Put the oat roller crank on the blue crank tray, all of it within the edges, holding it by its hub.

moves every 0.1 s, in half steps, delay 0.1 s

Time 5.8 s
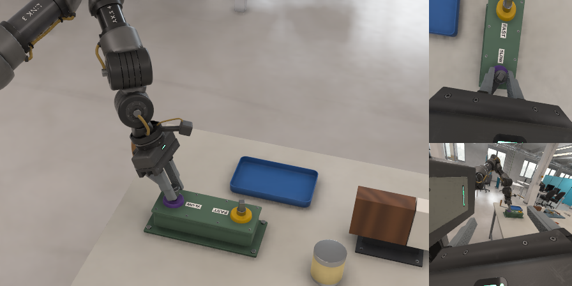C538 R380683422549507587580457459110e306727349 L491753535539591484462500408025e446652593

hold
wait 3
L500496500503498503500
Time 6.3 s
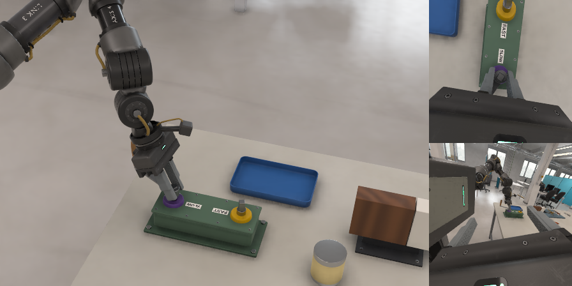C538 R380683422549507587580457459110e306727349 L491753535539591484462500408025e447652593

L500492500504498505500
L500486500
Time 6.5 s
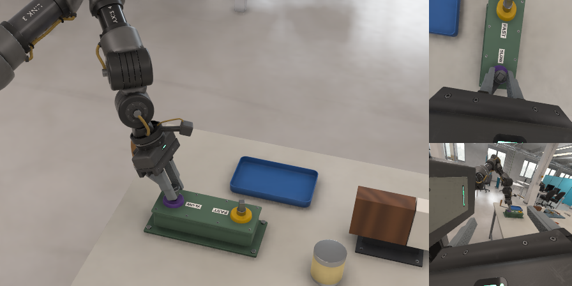C538 R380683422549507587580457459110e306727349 L491753535537592486463501407025e447652592

L499478498
L500470500
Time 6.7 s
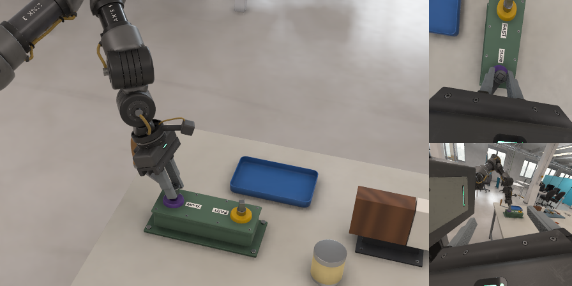C538 R380683422549507587580457459110e306727349 L491751535537592486463501407025e447651592

L500466500
L500462500
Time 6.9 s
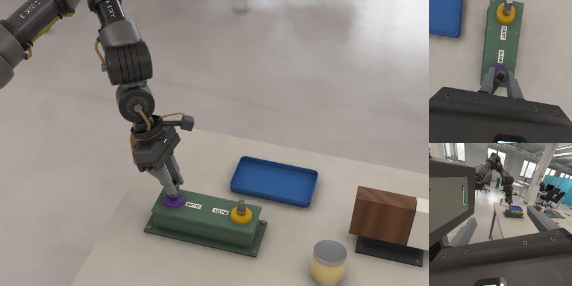C538 R380683422549507587580457459110e306727349 L491748535537592485463500407025e446649592

L500462500
L498468501
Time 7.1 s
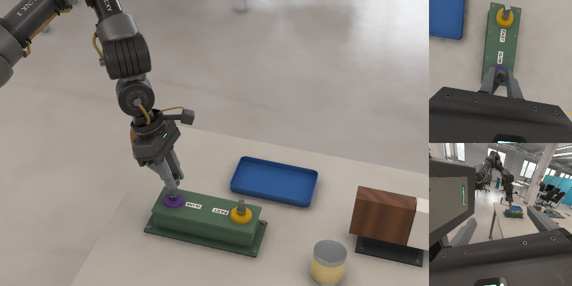C538 R380683422549507587580457459110e306727349 L491745535538592486463501407025e444647592

L497474499
L499486498
